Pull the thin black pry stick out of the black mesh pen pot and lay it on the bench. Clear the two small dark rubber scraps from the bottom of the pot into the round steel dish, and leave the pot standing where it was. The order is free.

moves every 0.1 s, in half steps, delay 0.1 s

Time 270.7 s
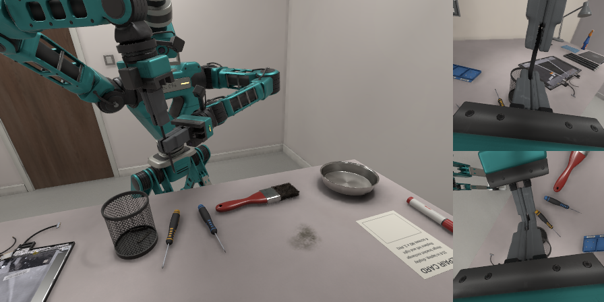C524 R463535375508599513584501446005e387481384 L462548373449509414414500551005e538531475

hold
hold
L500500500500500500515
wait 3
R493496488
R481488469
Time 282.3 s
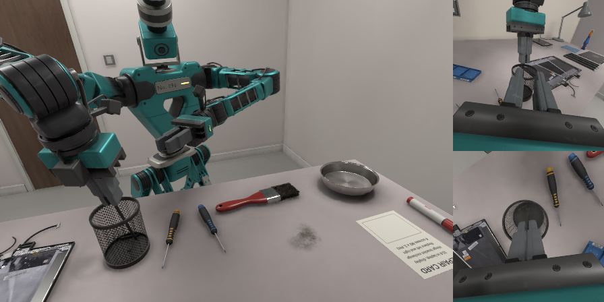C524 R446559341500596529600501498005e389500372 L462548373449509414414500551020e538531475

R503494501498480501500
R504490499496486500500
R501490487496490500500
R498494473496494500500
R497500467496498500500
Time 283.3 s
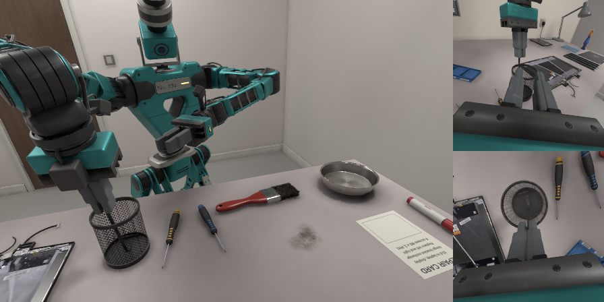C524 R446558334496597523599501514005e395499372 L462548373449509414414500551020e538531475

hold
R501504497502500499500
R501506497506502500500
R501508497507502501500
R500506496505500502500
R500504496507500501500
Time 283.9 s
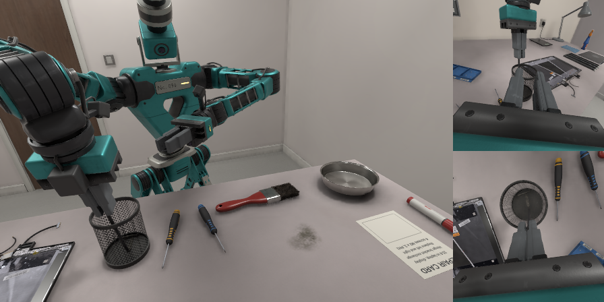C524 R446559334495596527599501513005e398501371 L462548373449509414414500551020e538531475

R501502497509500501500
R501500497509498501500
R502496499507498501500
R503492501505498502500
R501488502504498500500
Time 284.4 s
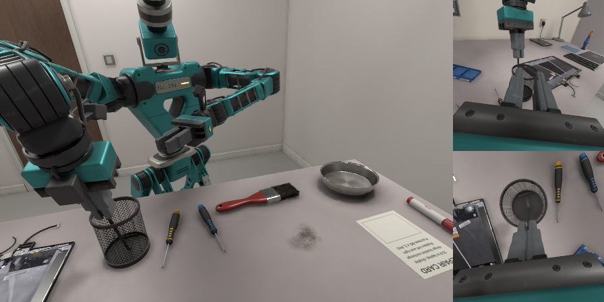C524 R446559333494594534599501514005e402502370 L462548373449509414414500551020e538531475

R500486504504498500500
R499484509505496502500
R499478520508496503500
R498476527510498503500
R496484523507500501500
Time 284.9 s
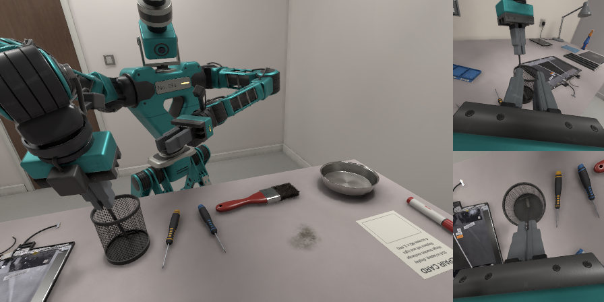C524 R446554336492592539599502517005e403501371 L462548373449509414414500551020e538531475

R496492517504500500500
R498496512504498500500
R499498507e501492504
R500500504
hold
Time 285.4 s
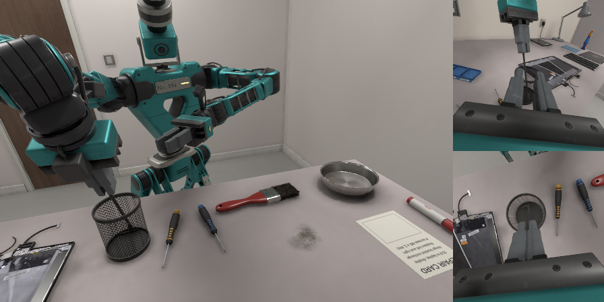C524 R446552340491590542598502518005e402499371 L462548373449509414414500551020e538531475

hold
hold
R499500503500498500500
R498500505500496500500
R497500508500496500500
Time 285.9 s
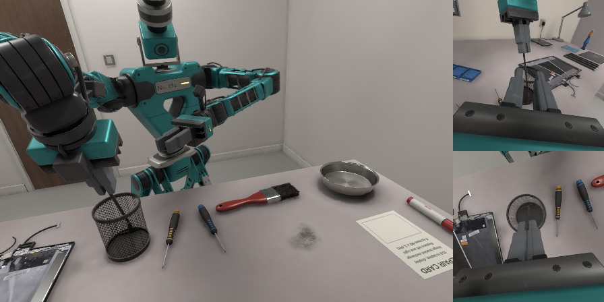C524 R446552340490590542598502519005e401499372 L462548373449509414414500551020e538531475

R495500509500496500500
R496500510
R496502510
R497502510
R497502508
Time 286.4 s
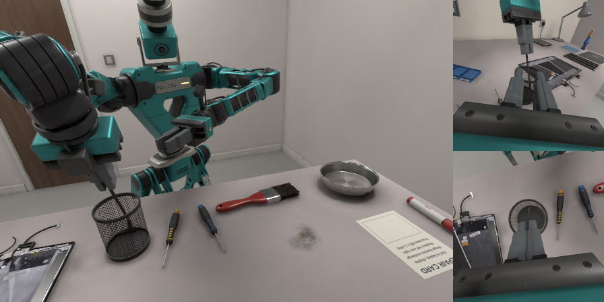C524 R444551343489590542598502521005e398498372 L462548373449509414414500551020e538531475

hold
hold
hold
hold
R500500500
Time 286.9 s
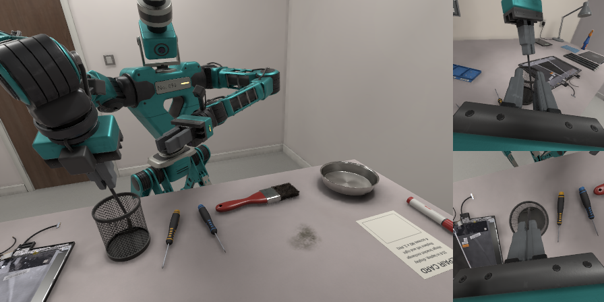C524 R444551344489590542598502521005e398498372 L462548373449509414414500551020e538531475

hold
R500498500
R500496500
R500494500
R502494495
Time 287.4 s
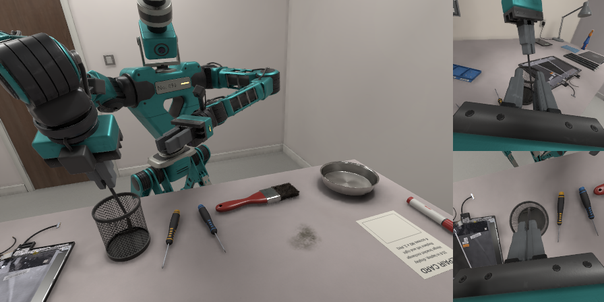C524 R444551344489590542598502521005e398497372 L462548373449509414414500551020e538531475

R503498490496500500500
R503504490493500499500
R501506493492500497500
R501504497495500498500
R500500500
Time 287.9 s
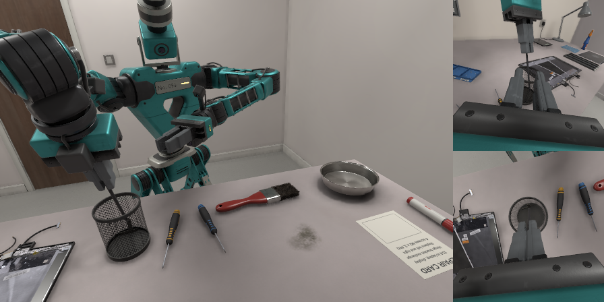C524 R445551342491592538598501521005e397497373 L462548373449509414414500551020e538531475

hold
hold
R498504505503498501500
R496508510503496501500
R496508510
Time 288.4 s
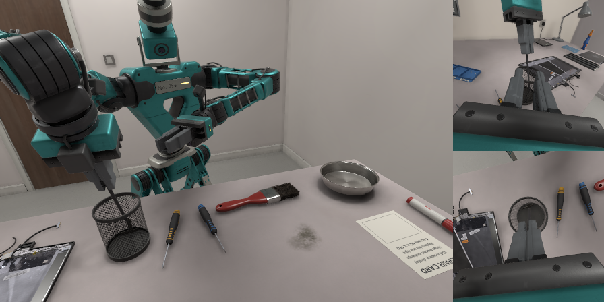C524 R444552343490592538597502523005e397497373 L462548373449509414414500551020e538531475

R497502510502500499500
R499498507
R499496503
R501496502
R501496502
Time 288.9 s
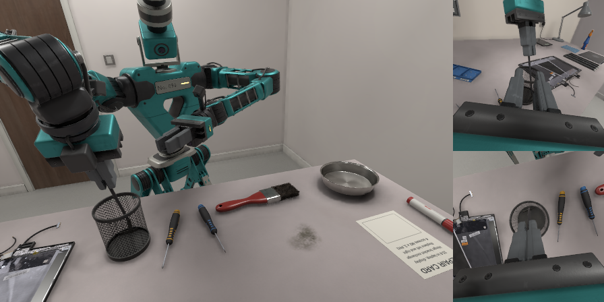C524 R444552345490592539597501522005e395497373 L462548373449509414414500551020e538531475

R501496502
R500496500
hold
hold
R501500497
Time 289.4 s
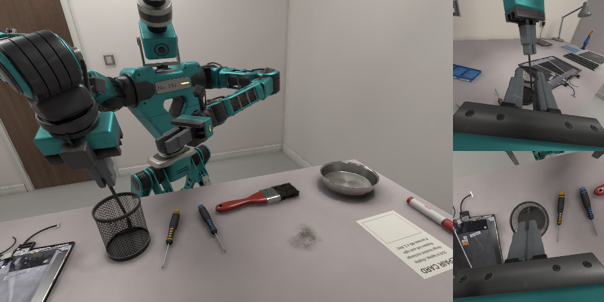C524 R444551345490591539597501523005e395497373 L462548373449509414414500551020e538531475

R501500493
R502500488498500501500
R502498488496500500500
R502498488495500498500
R502498488495500498500
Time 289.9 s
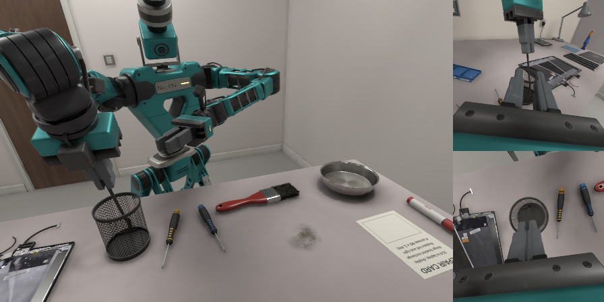C524 R444551342490592537597501523005e397497373 L462548373449509414414500551020e538531475

hold
hold
hold
R497506508504506500500
R493508516507510501500
R493506516505508502500
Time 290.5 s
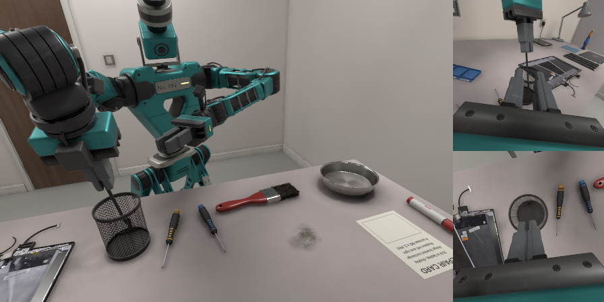C524 R444551342491592538598501520005e395497373 L462548373449509414414500551020e538531475

R496502512
R499498507
hold
R499496503
hold
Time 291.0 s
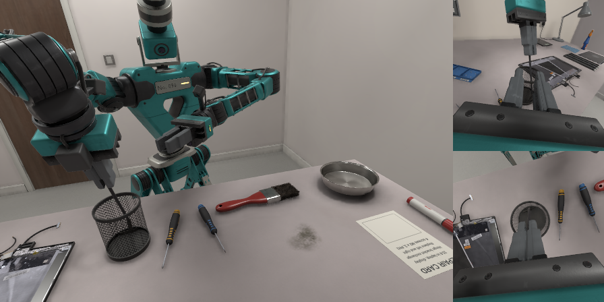C524 R443551345492592539598502517005e394497373 L462548373449509414414500551020e538531475

hold
R500498500
hold
hold
R501500497
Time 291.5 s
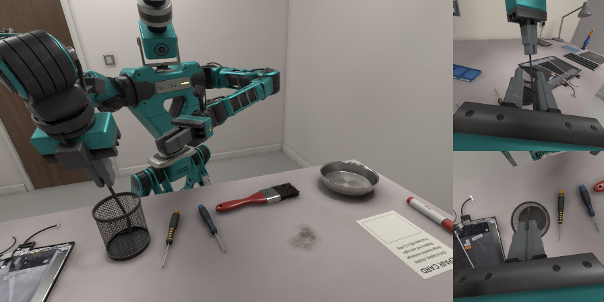C524 R443551345492592539598502517005e394496373 L462548373449509414414500551020e538531475

R503500492
R502500488497500499500
R502498488
R502498488496500500500
R504498490496500500500
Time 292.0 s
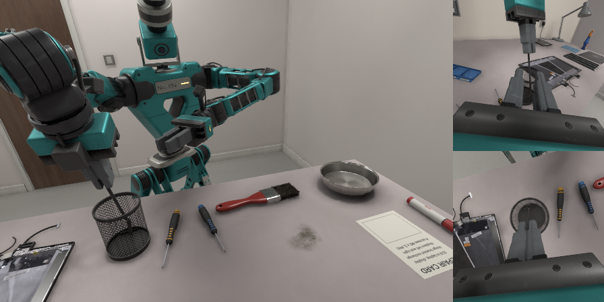C524 R444551342492592538599501517005e396497373 L462548373449509414414500551020e538531475

hold
hold
hold
R498480501497508499500
R498458501497518499500
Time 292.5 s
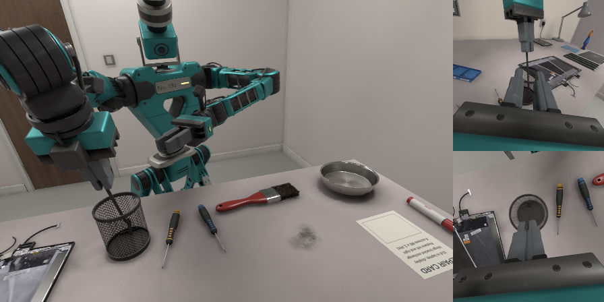C524 R444549341493593536599501515005e395496373 L462548373449509414414500551020e538531475

R495446504496526500500
R492442507496532501500
R486438512496534501500
R483438516496534500500
R489450522492534501500
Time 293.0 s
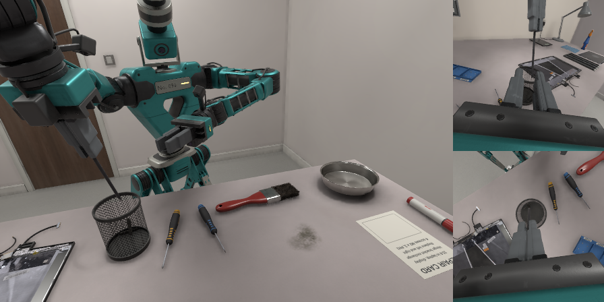C524 R441532344504595532599501485005e387490378 L462548373449509414414500551020e538531475

R499464529491532504500
R517482536489532504500
R533498545487532505500
R548508554485532506500
R557514561486530503500
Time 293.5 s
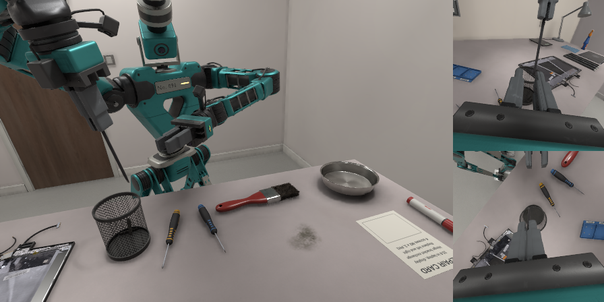C524 R449529357507598517588501453005e381484383 L462548373449509414414500551020e538531475

R560518569490522502500e513480510
R556522570496512501500
R546520559
R534516547
R524512533
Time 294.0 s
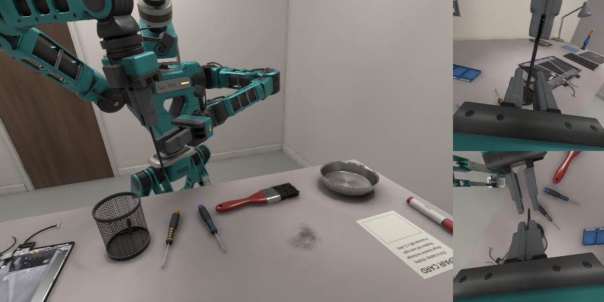C524 R461534372508599513584501446005e386479386 L462548373449509414414500551020e538531475

R515508522
R507504512
hold
hold
L500500500500500500495
hold
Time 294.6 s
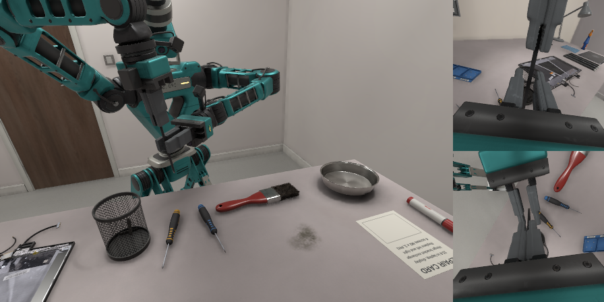C524 R463535375508599513584501446005e387478386 L462548373449509414414500551020e538531475

hold
L500500500500500500495
hold
L500500500500500500497
hold
